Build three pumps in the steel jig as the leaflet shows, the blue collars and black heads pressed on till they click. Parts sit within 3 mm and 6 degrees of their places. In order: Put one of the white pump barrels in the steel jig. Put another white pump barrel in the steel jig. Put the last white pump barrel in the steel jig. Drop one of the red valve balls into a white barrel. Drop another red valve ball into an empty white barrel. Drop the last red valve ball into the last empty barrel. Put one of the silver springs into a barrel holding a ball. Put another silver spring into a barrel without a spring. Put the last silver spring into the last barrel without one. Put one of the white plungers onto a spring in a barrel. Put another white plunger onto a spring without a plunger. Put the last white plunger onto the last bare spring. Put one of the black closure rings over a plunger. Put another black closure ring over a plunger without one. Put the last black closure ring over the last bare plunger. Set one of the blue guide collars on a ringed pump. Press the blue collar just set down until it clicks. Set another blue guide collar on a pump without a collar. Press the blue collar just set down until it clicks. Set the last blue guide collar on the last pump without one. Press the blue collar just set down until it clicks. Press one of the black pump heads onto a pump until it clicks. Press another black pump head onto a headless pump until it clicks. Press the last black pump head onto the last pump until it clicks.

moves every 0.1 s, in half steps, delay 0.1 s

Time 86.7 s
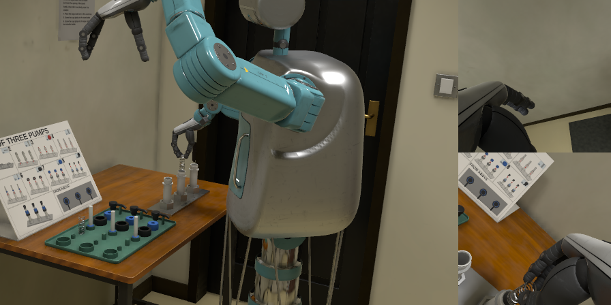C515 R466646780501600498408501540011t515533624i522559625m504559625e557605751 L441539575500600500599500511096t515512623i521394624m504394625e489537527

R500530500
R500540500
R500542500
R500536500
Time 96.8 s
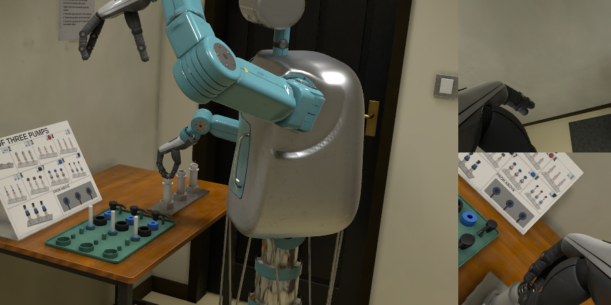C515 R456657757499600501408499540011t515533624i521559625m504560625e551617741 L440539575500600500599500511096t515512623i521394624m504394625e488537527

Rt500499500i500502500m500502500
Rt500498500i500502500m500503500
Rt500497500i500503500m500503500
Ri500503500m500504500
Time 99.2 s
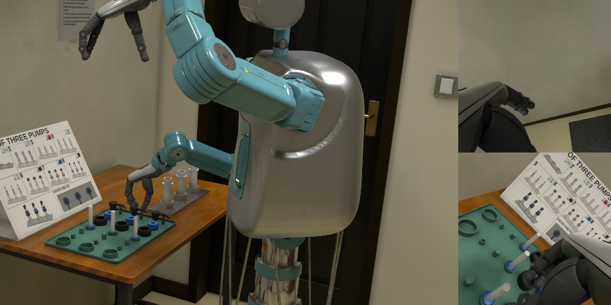C515 R441663691499600501408499540018t515530624i521563625m504564625e526634715 L440539575500600500599500511096t515512623i521394624m504394625e488537527

R498508491e489498506
R500502498
hold
hold
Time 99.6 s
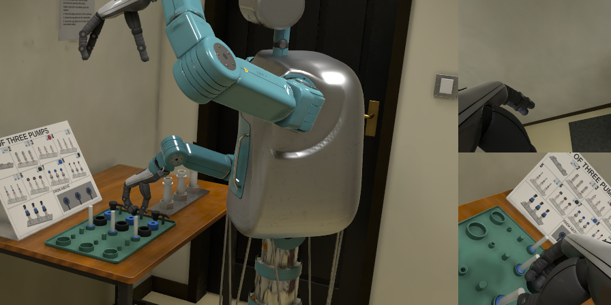C515 R440665687499600500408499540018t515530624i521563625m504564625e523634716 L440539575500600500599500511096t515512623i521394624m504394625e488537527

hold
R500512500
R500524500500500498500
R500528500
R500524500
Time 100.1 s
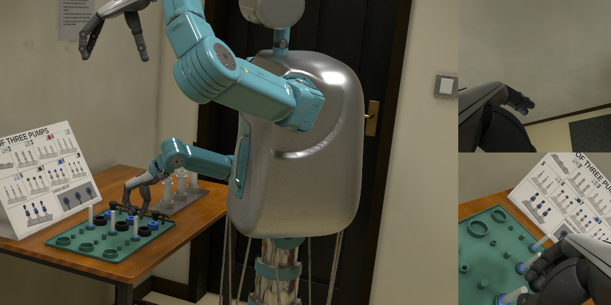C515 R440667687500600500408500540018t515530624i521563625m504564625e523634716 L440539575500600500599500511096t515512623i521394624m504394625e488537527

R502516500
hold
R500500500
Rt500502500i500497500m500498500
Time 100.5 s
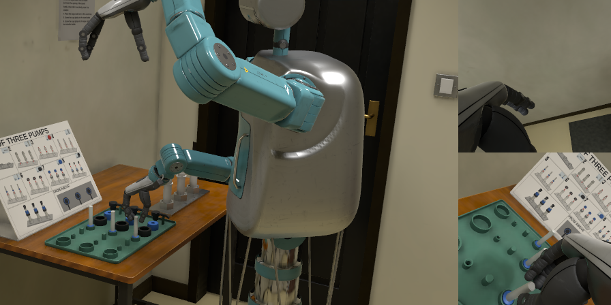C515 R440671687500600500408500540018t515530624i521563625m504564625e524634716 L441539575500600500599500511096t515512623i521394624m504394625e488537527

Rt500504500i500495500m500495500
Ri500495500
Rt500504500i500494500m500495500
Rt500504500i500494500m500495500
Ri500494500m500495500
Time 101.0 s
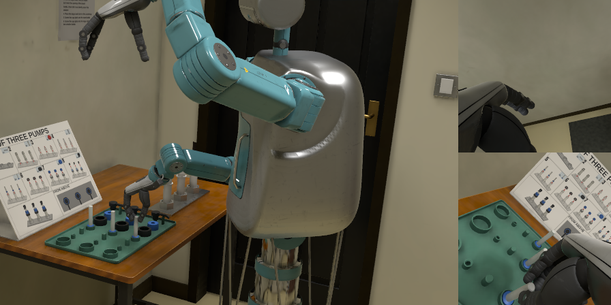C515 R440671687500600500408500540009t515534624i521558626m504559625e524634716 L440539575500600500599500511096t515512623i521394624m504394625e488537527

Rt500499500i500500499m500495500
Rm500495500
Rt501506498i499494498m500500499
Rt501511497i499491498m500500499
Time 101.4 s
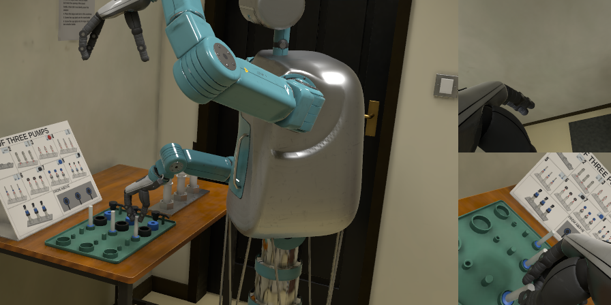C515 R440671687500600500408500540006t515533625i522557625m504553625e524634716 L440539575500600500599500511096t515512623i521394624m504394625e488537527

R500498500
R500482500t501509498m500498499
R500460502
R500432508t502508498
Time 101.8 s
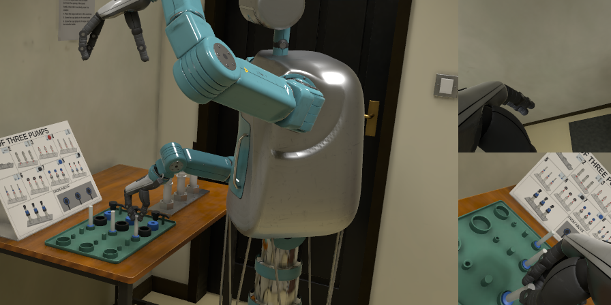C515 R440670687500600500408500540004t514535624i521555626m504554625e524634716 L440539575500600500599500511096t515512623i521394624m504394625e488537527

R502410519
R504406542e473494523
R508416565t502510497i499491497e478488540
R510438585t502511497
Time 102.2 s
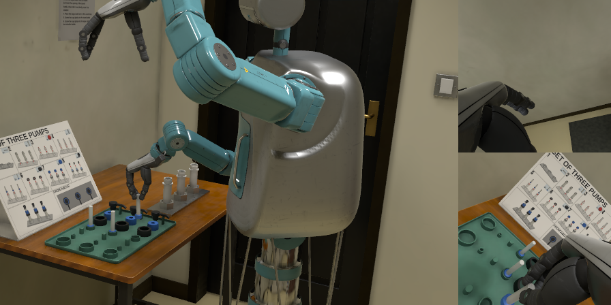C515 R440654690500600500408500540003t514535624i521555626m504553625e520634718 L440539575500600500599500511096t515512623i521394624m504394625e488537527

R511460600t502512496i499490496
R515478609
R517490611
R523496611
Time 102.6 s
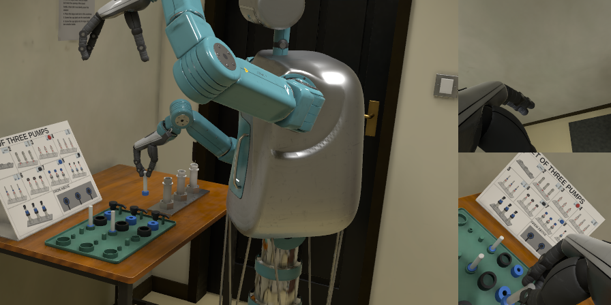C515 R442643709500600500408500540003t514536624i521554626m504553625e523630730 L440539575500600500599500511096t515512623i521394624m504394625e489537527

R527496611
R534494609
R538496607
R542496606
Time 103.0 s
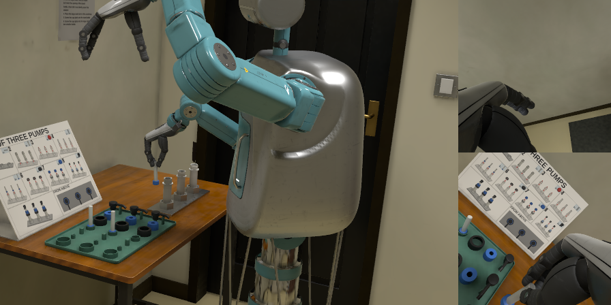C515 R448641733500600500408500539002t514536624i521554626m504553625e536623740 L440539575500600500599500511096t515512623i521394624m504394625e489537527

R542496606
R542496606
R544496607
R545496605
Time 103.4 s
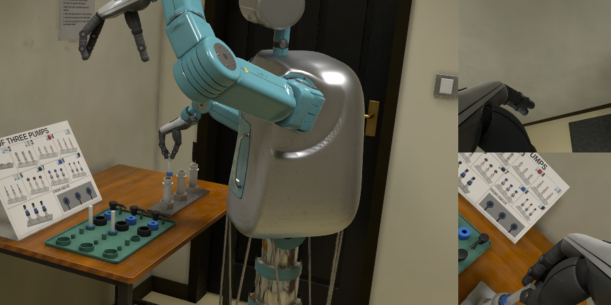C515 R458640759500600500408500540002t514536624i521554626m504553625e548616745 L441539575500600500599500511096t515512623i521394624m504394625e489537527

R545496605
R543496604
R543498604t503511497i499490496
R542500600
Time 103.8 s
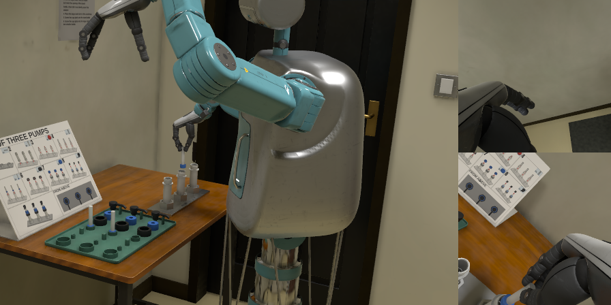C515 R467639781500600500408500540002t514536624i521554626m504553625e554610748 L441539575500600500599500511096t515512623i521394624m504394625e489537527

R537502591
R529508569
R518510544
R508508520
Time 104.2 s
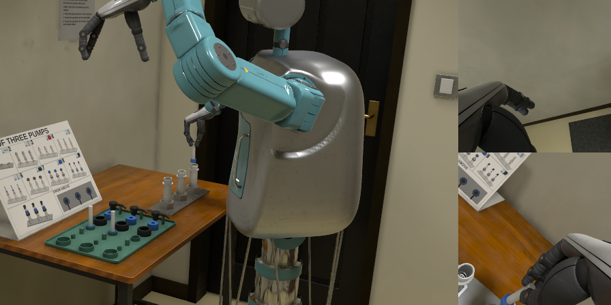C515 R475640799500600500408500540003t514536624i522554626m504553625e555606752 L441539575500600500599500511096t515512623i521394624m504394625e489537527

hold
R500500500
hold
hold
R500504500500500502500
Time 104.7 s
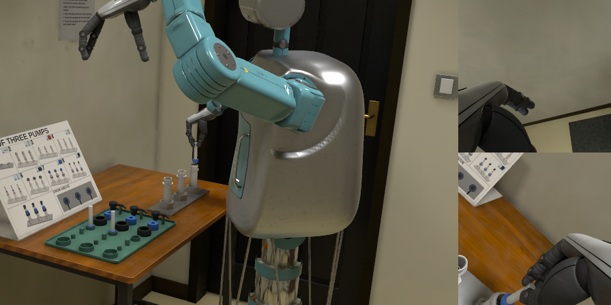C515 R476641803500600500408500540003t514536624i522554626m504553625e554606752 L440539575500600500599500511096t515512623i521394624m504394625e489537527

R500508500497500504500
R498512500497500506500
R498516500497500504500
R500524500t504511497i499489496m501499500
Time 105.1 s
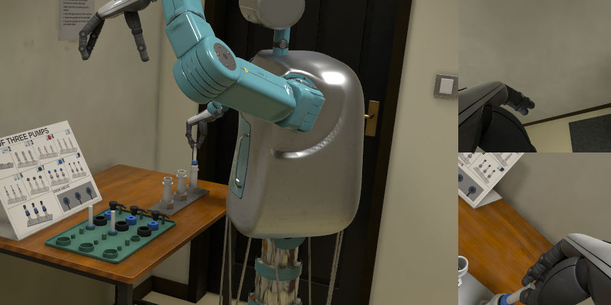C515 R476643803497600499408498540003t514536624i522554626m504553625e554607751 L440539575500600500599500511096t515512623i521394624m504394625e488537527

R500530500
R500532500
R500528500
R500518500
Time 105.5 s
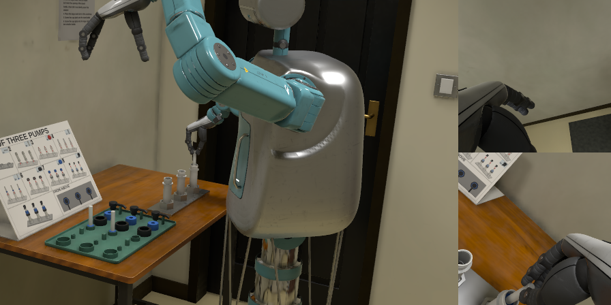C515 R476649803497600498408498540003t515536624i522554626m504554625e554609750 L440539575500600500599500511096t515512623i521394624m504394625e488537527

hold
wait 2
Rt502506498i499494498m500499500
Rt500501500i500499500m500499500
Rt500499500i500501500m500501500
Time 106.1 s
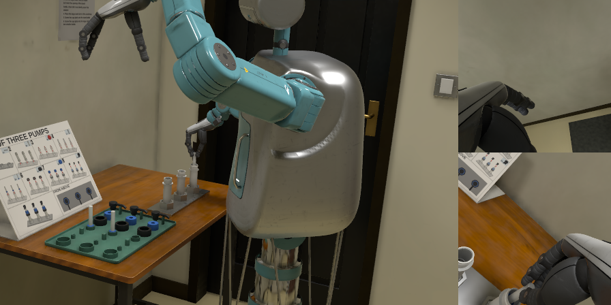C515 R476650803497600498408498540003t515536624i522554626m504554625e554609749 L440539575500600500599500511096t515512623i521394624m504394625e488537527

Rt500499500i500501500m500502500
Rt500498500i500502500m500503500
Rt500497500i500503500m500504500
Rt500495500i500508499m500507500
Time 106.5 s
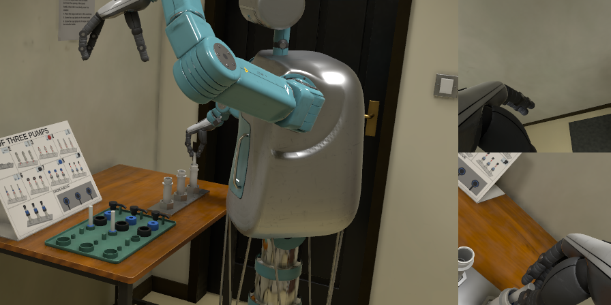C515 R476651803497600498408498540007t515534625i523556626m504555625e554609749 L440539575500600500599500511096t515512623i521394624m504394625e488537527

Rt501497500i499506499
Rt501500500
Ri499501500
R497498493
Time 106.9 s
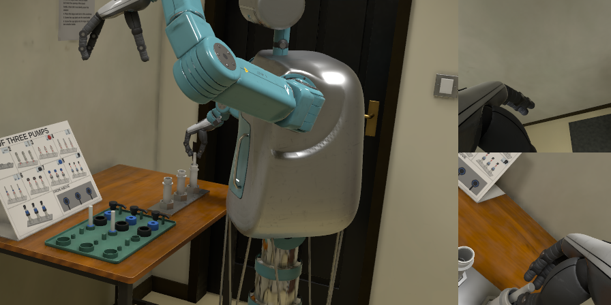C515 R476651803497600498408498540017t515530625i522562625m504562625e554609749 L440539575500600500599500511096t515512623i521394624m504394625e489537527

R490492480
R479492459t500499500i500501500m500502500
R468496437
R459504417
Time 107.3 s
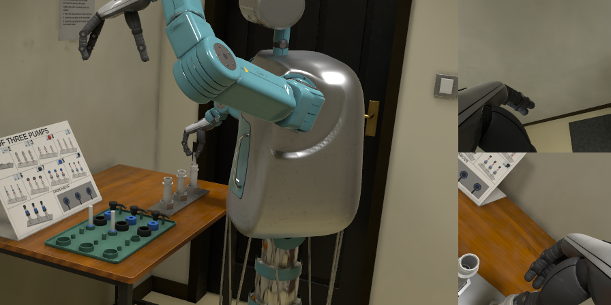C515 R475650800497600498408498540016t515531625i521563625m504562625e554610748 L441539575500600500599500511096t515512623i521394624m504394625e488537527

R453508407
R451510405
R452512403500500498500
R452514403
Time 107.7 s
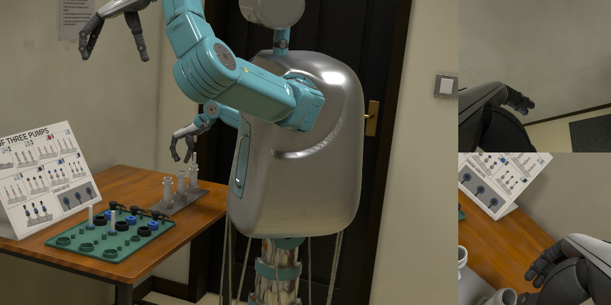C515 R464651780497600499408498540019t515530625i521564625m504564625e553616743 L440539575500600500599500511096t515512623i521394624m504394625e488537527

R450514403
R450514403
R451512405
R451512405
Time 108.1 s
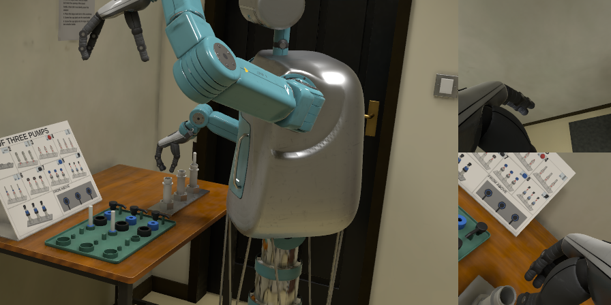C515 R455653761498600499408499540019t515530625i521564625m504564625e546622737 L440539575500600500599500511096t515512623i521394624m504394625e488537527

R452512403
R452514403500500498500
R451514405
R451514405
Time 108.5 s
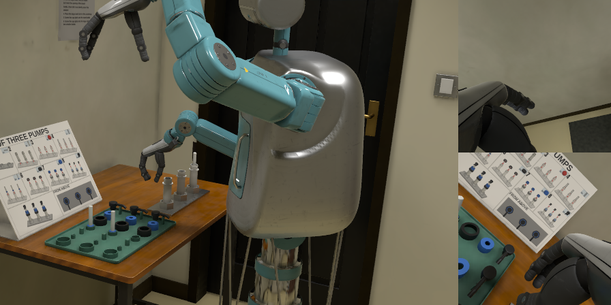C515 R443657738499600499408499540019t515530625i521564625m504564625e536629728 L441539575500600500599500511096t515512623i521394624m504394625e488537527

R452514403
R452512403e445514457
R450514403e442506472
R451516407500500498500e439500488
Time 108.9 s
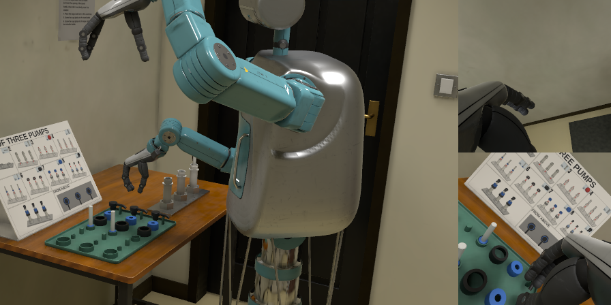C515 R433659717499600500408500540019t515530625i521564625m504564625e524634718 L441539575500600500599500511096t515512623i521394624m504394625e488537527

R456518412e442498483
R463516428e452496486
R475516448e469496494
R487514473e484498497
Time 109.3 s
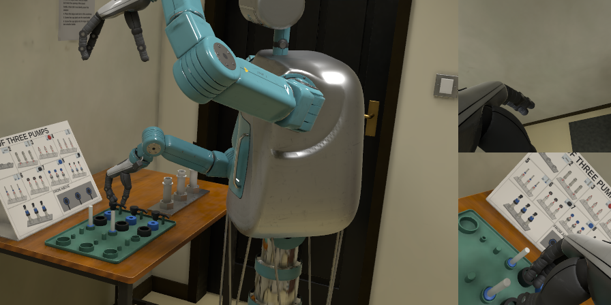C515 R423663699500600500408500540019t515530625i521564625m504564625e512633714 L440539575500600500599500511096t515512623i521394624m504394625e489537527

R494508489
hold
R500502500
hold
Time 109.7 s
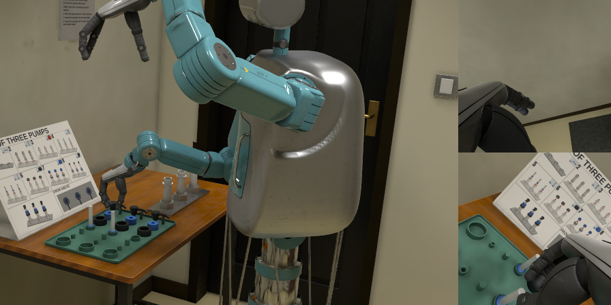C515 R421665695500600500408500540019t515530625i521564625m504564625e509633714 L440539575500600500599500511096t515512623i521394624m504394625e489537527

hold
hold
R500510500
R502522500
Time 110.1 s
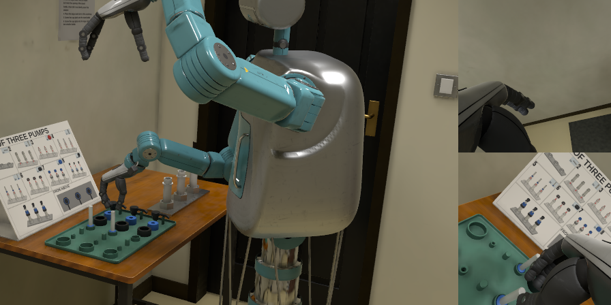C515 R421665695500600500408500540019t515530625i521564625m504564625e510633714 L440539575500600500599500511096t515512623i521394624m504394625e489537527

R502528498500498500500
R500524498
R500514500
hold
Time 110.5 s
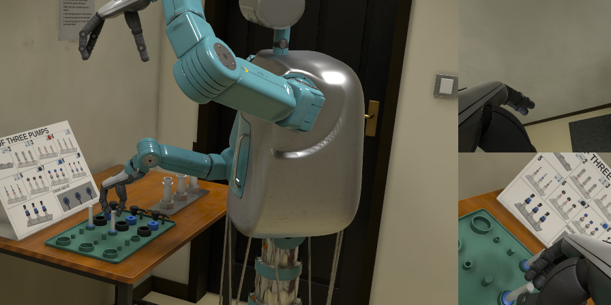C515 R422670695500600500408500539019t515530625i521564625m504564625e511633714 L441539575500600500599500511096t515512623i521394624m504394625e489537527

hold
Rt500504500i500497500m500497500
Rt500507500i500495500m500495500
Ri500495500m500495500
Rt500506500i500495500m500495500
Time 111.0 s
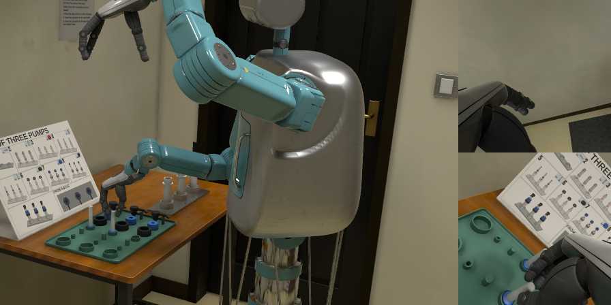C515 R422671695500600500408500539013t515533625i521561625m504562626e511633714 L440539575500600500599500511096t515512623i521394624m504394625e489537527

Rt500506500i500495500m500495500
Rt500501500i499500500m500495500
Rt500500499m500494500
Rt500508498i499495499m500499499
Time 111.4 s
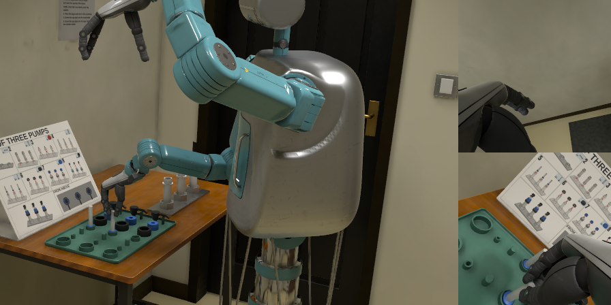C515 R422670695500600500408500539005t515537626i522558626m504556626e511633714 L441539575500600500599500511096t515512623i521394624m504394625e489537527

Rt501513496i500492497m500499498
Rt501514496i500491497
R500498500m500498498
R500484500t501511497m500497499
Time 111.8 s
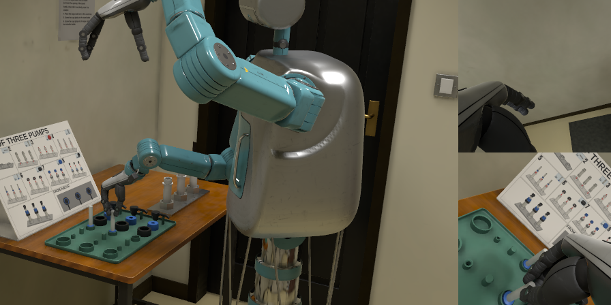C515 R422671695500600500408500539003t515539625i521558626m504556625e511633714 L440539575500600500599500511096t515512623i521394624m504394625e489537527

R501464504
R509440518
R519426536
R533436561t502512496i499491497m500496498
